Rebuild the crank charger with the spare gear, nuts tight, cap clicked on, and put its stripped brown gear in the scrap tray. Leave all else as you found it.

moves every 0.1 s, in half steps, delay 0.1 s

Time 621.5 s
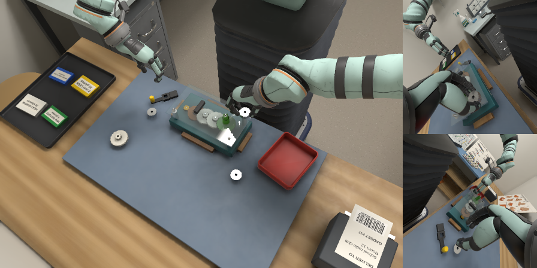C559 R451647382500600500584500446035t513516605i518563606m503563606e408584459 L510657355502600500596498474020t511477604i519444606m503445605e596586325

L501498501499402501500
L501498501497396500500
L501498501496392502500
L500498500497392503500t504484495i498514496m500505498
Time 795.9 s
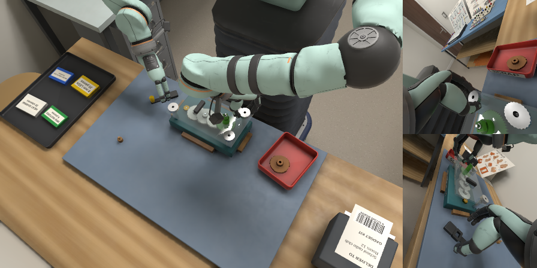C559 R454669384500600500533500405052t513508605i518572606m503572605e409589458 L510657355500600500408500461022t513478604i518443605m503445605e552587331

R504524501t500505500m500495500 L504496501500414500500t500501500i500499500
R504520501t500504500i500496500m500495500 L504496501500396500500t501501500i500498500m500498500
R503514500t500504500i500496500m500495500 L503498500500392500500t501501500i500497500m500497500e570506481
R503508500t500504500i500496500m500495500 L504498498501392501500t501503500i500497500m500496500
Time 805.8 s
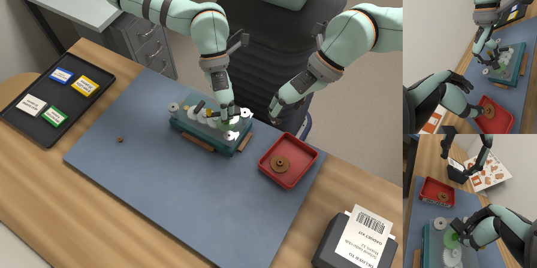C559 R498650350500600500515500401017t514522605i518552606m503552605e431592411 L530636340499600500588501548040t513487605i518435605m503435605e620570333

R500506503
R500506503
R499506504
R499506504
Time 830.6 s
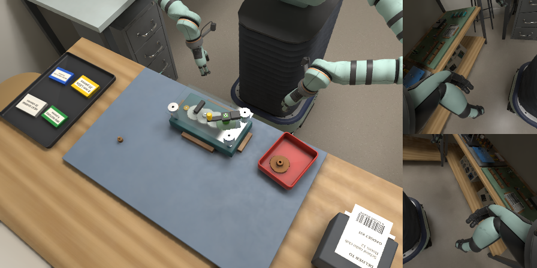C559 R481731462523591535497537407040t513513605i518566606m504565605e429661526 L559732412523590536583462540040t513487605i518435605m503435605e638661392

hold
hold
hold
hold
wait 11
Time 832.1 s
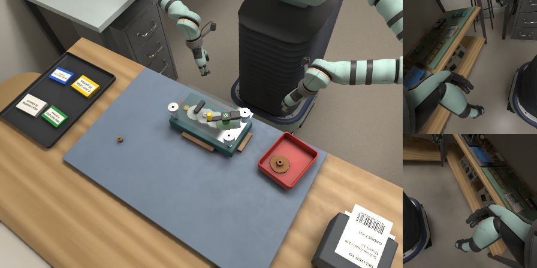C559 R481731462523591535497537407040t513513605i518566606m504565605e429661526 L559732412523590536583462540040t513487605i518435605m503435605e638661392

hold
hold
hold
hold
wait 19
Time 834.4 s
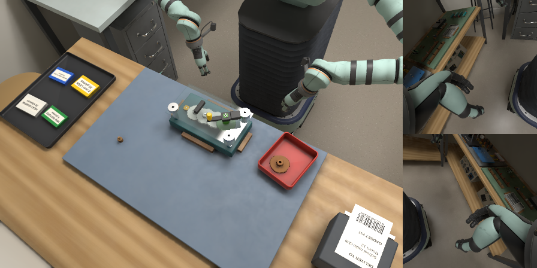C559 R481731462523591535497537407040t513513605i518566606m504565605e429661526 L559732412523590536583462540040t513487605i518435605m503435605e638661392

hold
hold
hold
hold
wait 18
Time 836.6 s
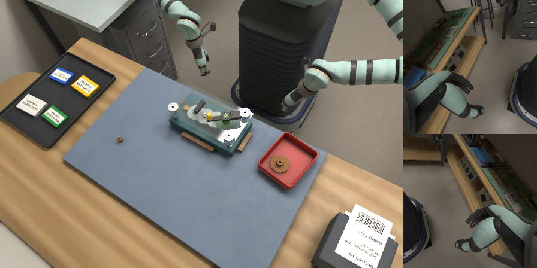C559 R481731462523591535497537407040t513513605i518566606m504565605e429661526 L559732412523590536583462540040t513487605i518435605m503435605e638661392

hold
hold
hold
hold
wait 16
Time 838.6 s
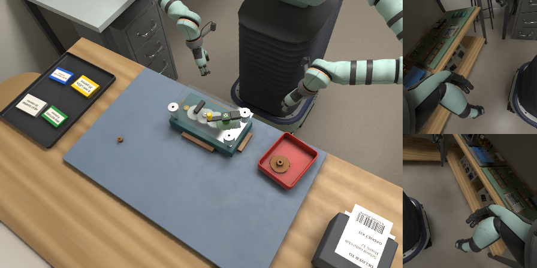C559 R481731462523591535497537407040t513513605i518566606m504565605e429661526 L559732412523590536583462540040t513487605i518435605m503435605e638661392

hold
hold
hold
hold
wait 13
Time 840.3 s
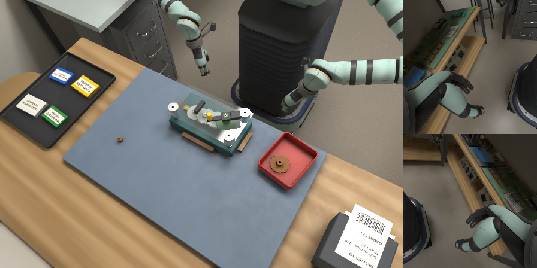C559 R481731462523591535497537407040t513513605i518566606m504565605e429661526 L559732412523590536583462540040t513487605i518435605m503435605e638661392

hold
hold
hold
hold
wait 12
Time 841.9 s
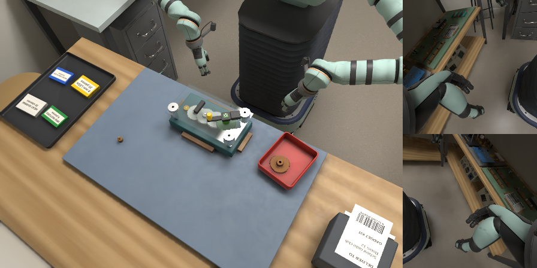C559 R481731462523591535497537407040t513513605i518566606m504565605e429661526 L559732412523590536583462540040t513487605i518435605m503435605e638661392

hold
hold
hold
hold
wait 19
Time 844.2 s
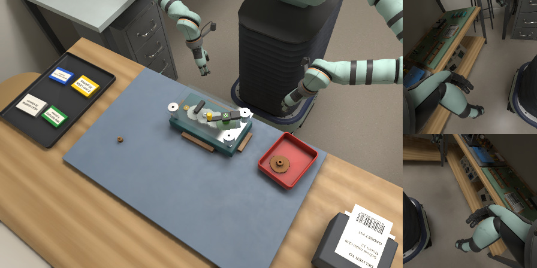C559 R481731462523591535497537407040t513513605i518566606m504565605e429661526 L559732412523590536583462540040t513487605i518435605m503435605e638661392

hold
hold
hold
hold
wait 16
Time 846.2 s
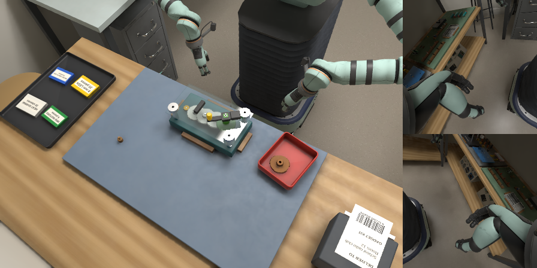C559 R481731462523591535497537407040t513513605i518566606m504565605e429661526 L559732412523590536583462540040t513487605i518435605m503435605e638661392

hold
hold
hold
hold
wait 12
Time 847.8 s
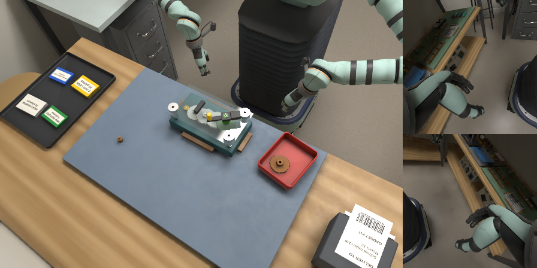C559 R481731462523591535497537407040t513513605i518566606m504565605e429661526 L559732412523590536583462540040t513487605i518435605m503435605e638661392

hold
hold
hold
hold
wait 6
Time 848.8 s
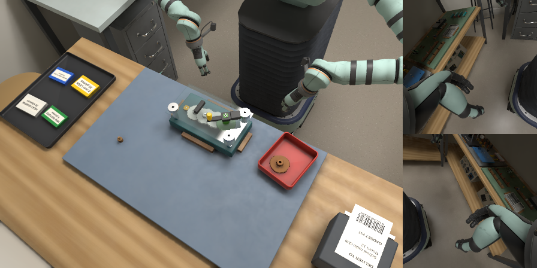C559 R481731462523591535497537407040t513513605i518566606m504565605e429661526 L559732412523590536583462540040t513487605i518435605m503435605e638661392

hold
hold
hold
hold
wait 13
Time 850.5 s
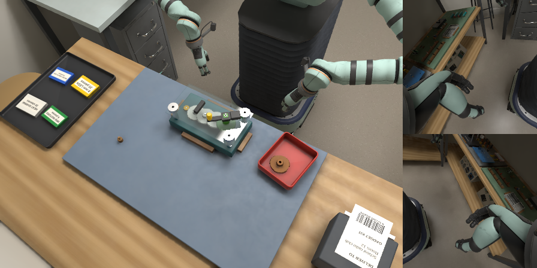C559 R481731462523591535497537407040t513513605i518566606m504565605e429661526 L559732412523590536583462540040t513487605i518435605m503435605e638661392

hold
hold
hold
hold
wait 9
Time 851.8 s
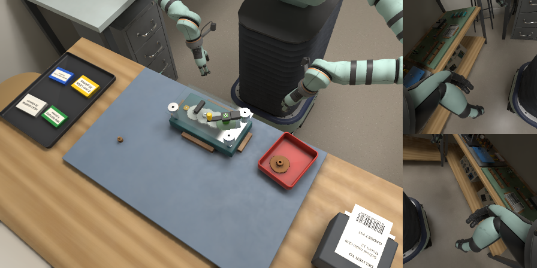C559 R481731462523591535497537407040t513513605i518566606m504565605e429661526 L559732412523590536583462540040t513487605i518435605m503435605e638661392

hold
hold
hold
hold
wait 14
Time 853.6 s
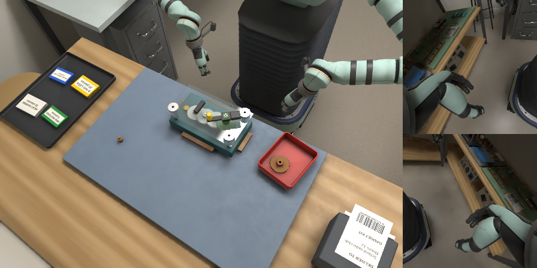C559 R481731462523591535497537407040t513513605i518566606m504565605e429661526 L559732412523590536583462540040t513487605i518435605m503435605e638661392

hold
hold
hold
hold
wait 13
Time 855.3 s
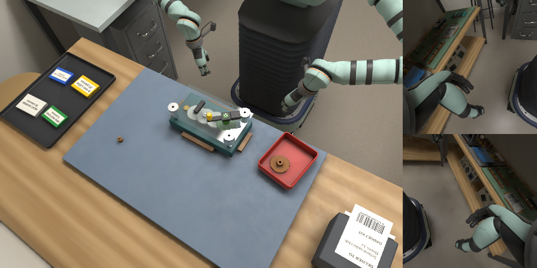C559 R481731462523591535497537407040t513513605i518566606m504565605e429661526 L559732412523590536583462540040t513487605i518435605m503435605e638661392

hold
hold
hold
hold
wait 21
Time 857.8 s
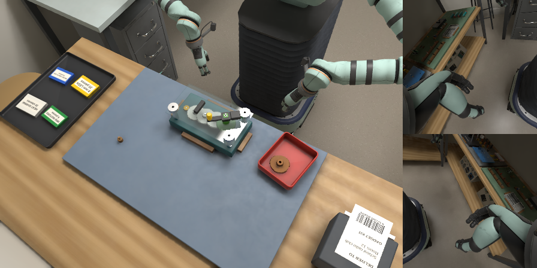C559 R481731462523591535497537407040t513513605i518566606m504565605e429661526 L559732412523590536583462540040t513487605i518435605m503435605e638661392

hold
hold
hold
hold
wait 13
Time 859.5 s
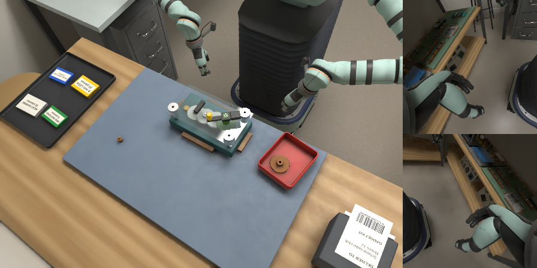C559 R481731462523591535497537407040t513513605i518566606m504565605e429661526 L559732412523590536583462540040t513487605i518435605m503435605e638661392

hold
hold
hold
hold
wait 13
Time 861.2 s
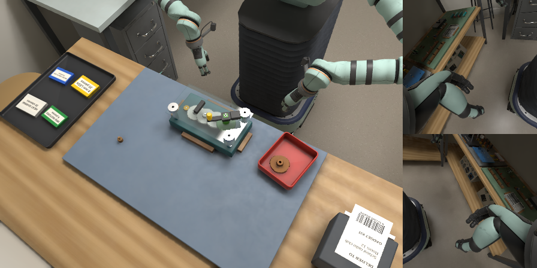C559 R481731462523591535497537407040t513513605i518566606m504565605e429661526 L559732412523590536583462540040t513487605i518435605m503435605e638661392

hold
hold
hold
hold
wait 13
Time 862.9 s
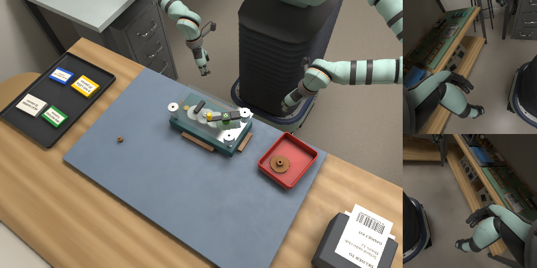C559 R481731462523591535497537407040t513513605i518566606m504565605e429661526 L559732412523590536583462540040t513487605i518435605m503435605e638661392

hold
hold
hold
hold
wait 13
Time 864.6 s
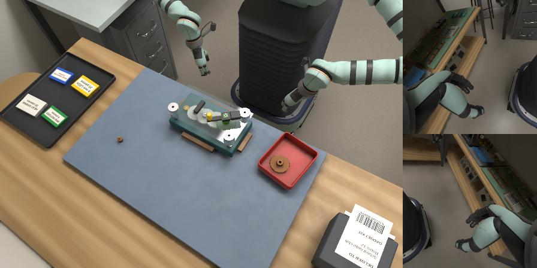C559 R481731462523591535497537407040t513513605i518566606m504565605e429661526 L559732412523590536583462540040t513487605i518435605m503435605e638661392

hold
hold
hold
hold
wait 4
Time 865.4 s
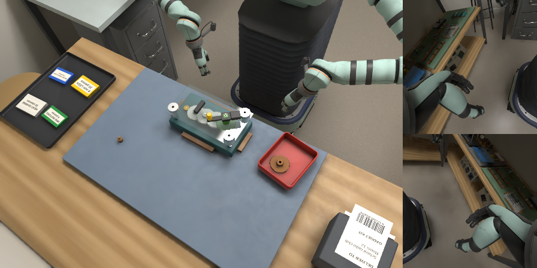C559 R481731462523591535497537407040t513513605i518566606m504565605e429661526 L559732412523590536583462540040t513487605i518435605m503435605e638661392

hold
hold
hold
hold
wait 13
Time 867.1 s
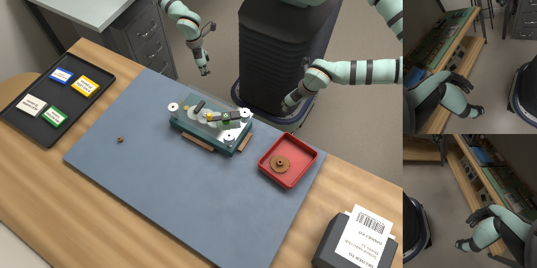C559 R481731462523591535497537407040t513513605i518566606m504565605e429661526 L559732412523590536583462540040t513487605i518435605m503435605e638661392

hold
hold
hold
hold
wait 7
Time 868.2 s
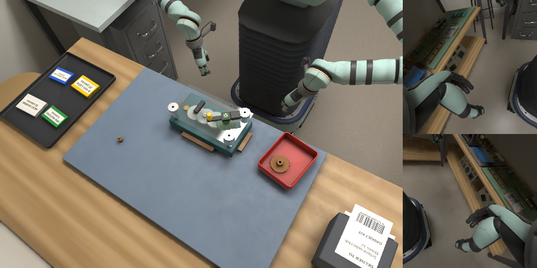C559 R481731462523591535497537407040t513513605i518566606m504565605e429661526 L559732412523590536583462540040t513487605i518435605m503435605e638661392

hold
hold
hold
hold
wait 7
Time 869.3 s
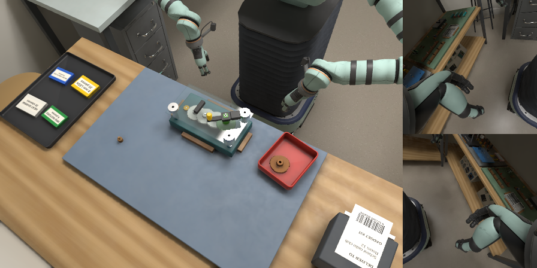C559 R481731462523591535497537407040t513513605i518566606m504565605e429661526 L559732412523590536583462540040t513487605i518435605m503435605e638661392

hold
hold
hold
hold
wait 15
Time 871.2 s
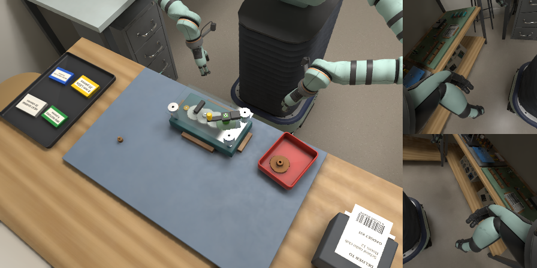C559 R481731462523591535497537407040t513513605i518566606m504565605e429661526 L559732412523590536583462540040t513487605i518435605m503435605e638661392

hold
hold
hold
hold
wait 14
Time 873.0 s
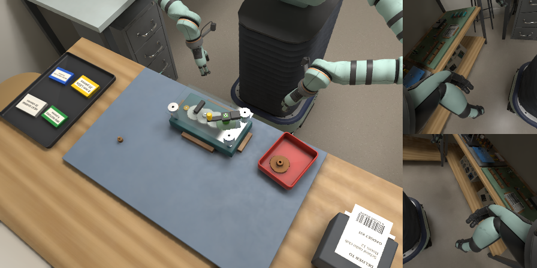C559 R481731462523591535497537407040t513513605i518566606m504565605e429661526 L559732412523590536583462540040t513487605i518435605m503435605e638661392

hold
hold
hold
hold
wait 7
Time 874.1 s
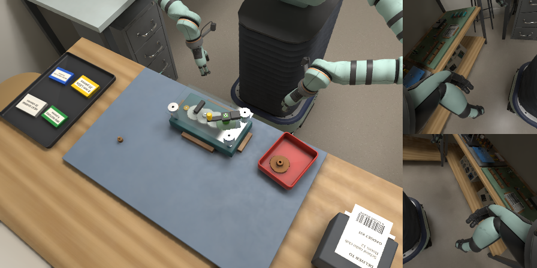C559 R481731462523591535497537407040t513513605i518566606m504565605e429661526 L559732412523590536583462540040t513487605i518435605m503435605e638661392

hold
hold
hold
hold
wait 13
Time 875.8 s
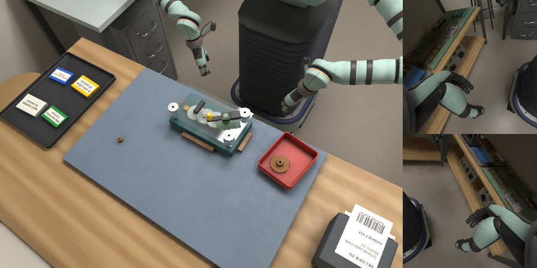C559 R481731462523591535497537407040t513513605i518566606m504565605e429661526 L559732412523590536583462540040t513487605i518435605m503435605e638661392

hold
hold
hold
hold
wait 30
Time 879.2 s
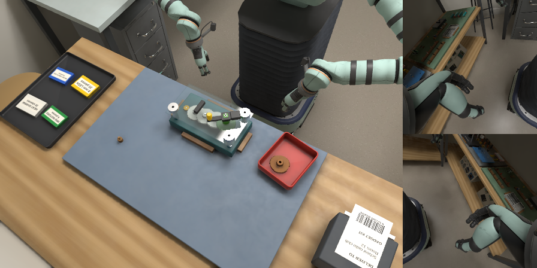C559 R481731462523591535497537407040t513513605i518566606m504565605e429661526 L559732412523590536583462540040t513487605i518435605m503435605e638661392

hold
hold
hold
hold
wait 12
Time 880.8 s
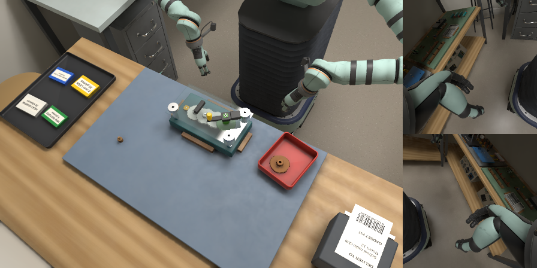C559 R481731462523591535497537407040t513513605i518566606m504565605e429661526 L559732412523590536583462540040t513487605i518435605m503435605e638661392

hold
hold
hold
hold
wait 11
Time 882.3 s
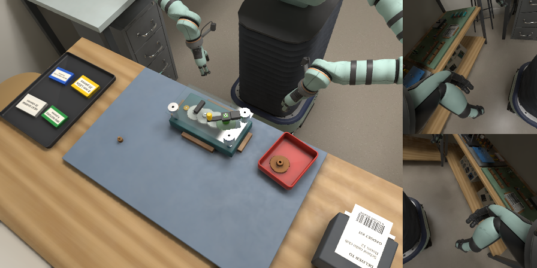C559 R481731462523591535497537407040t513513605i518566606m504565605e429661526 L559732412523590536583462540040t513487605i518435605m503435605e638661392

hold
hold
hold
hold
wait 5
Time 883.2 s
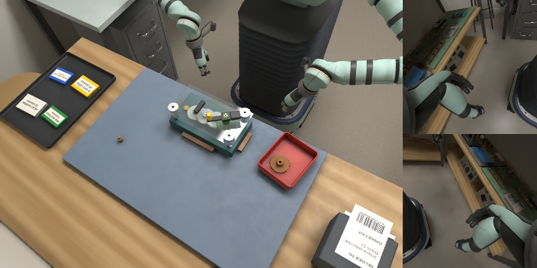C559 R481731462523591535497537407040t513513605i518566606m504565605e429661526 L559732412523590536583462540040t513487605i518435605m503435605e638661392

hold
hold
hold
hold
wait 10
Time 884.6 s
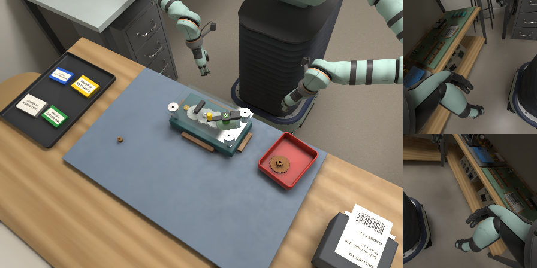C559 R481731462523591535497537407040t513513605i518566606m504565605e429661526 L559732412523590536583462540040t513487605i518435605m503435605e638661392

hold
hold
hold
hold
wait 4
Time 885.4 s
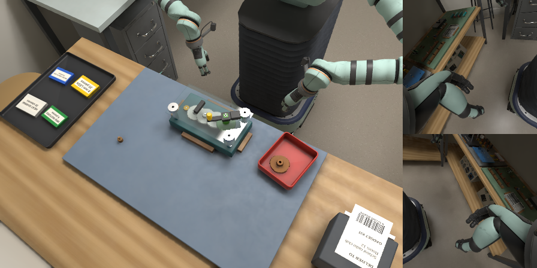C559 R481731462523591535497537407040t513513605i518566606m504565605e429661526 L559732412523590536583462540040t513487605i518435605m503435605e638661392

hold
hold
hold
hold
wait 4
